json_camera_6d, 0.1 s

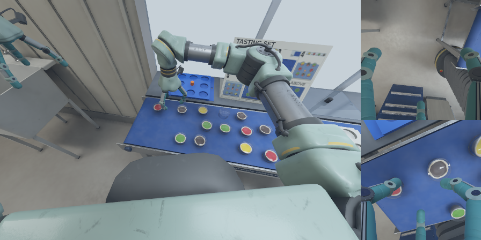R -43 -90 575, 0 59 81, 48 71 -52, 77, tips 0 -47 146, 40 23 146, -40 23 146. L -495 -176 412, 0 58 81, 89 -38 27, 142, tips 0 82 147, 71 -41 147, -71 -41 147. Base. Camera 505, 0 -58 -81
{"right": {"position": [-0.043, -0.090, 0.575], "rotation": [0.878, -0.389, 0.278, 0.478, 0.710, -0.517], "gripper": 0.077, "thumb": [0.000, -0.047, 0.146], "index": [0.040, 0.023, 0.146], "middle": [-0.040, 0.023, 0.146]}, "left": {"position": [-0.495, -0.176, 0.412], "rotation": [-0.466, -0.722, 0.511, 0.885, -0.377, 0.273], "gripper": 0.142, "thumb": [0.000, 0.082, 0.147], "index": [0.071, -0.041, 0.147], "middle": [-0.071, -0.041, 0.147]}, "base": [0.000, 0.000, 0.000]}

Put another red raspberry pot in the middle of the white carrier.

{"right": {"position": [-0.105, -0.095, 0.597], "rotation": [0.878, -0.388, 0.280, 0.478, 0.715, -0.510], "gripper": 0.077, "thumb": [0.000, -0.047, 0.146], "index": [0.040, 0.024, 0.146], "middle": [-0.040, 0.023, 0.146]}, "left": {"position": [-0.495, -0.176, 0.412], "rotation": [-0.465, -0.722, 0.512, 0.885, -0.377, 0.273], "gripper": 0.142, "thumb": [0.000, 0.082, 0.147], "index": [0.071, -0.041, 0.147], "middle": [-0.071, -0.041, 0.147]}, "base": [0.000, 0.000, 0.000]}
